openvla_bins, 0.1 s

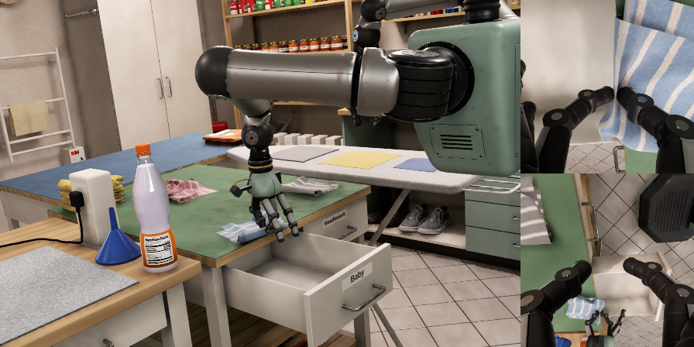R 297 -149 1576, 3 98 17, 73 10 -68, 30, tips 0 -24 145, 23 103 129, 0 23 147, -23 102 129. L 18 133 1391, 11 97 24, -59 -13 80, 1, tips 0 18 144, 23 -81 144, 0 0 145, -23 -80 144. Base. Camera 1347, -10 -97 -24

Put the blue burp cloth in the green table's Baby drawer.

128 128 128 128 128 128 61 128 128 128 128 128 128 128 128 128 128 128 128 133 131 124 128 123 127 0 128 128 128 128 128 128 128 128 128 128 128 128 128 128 128
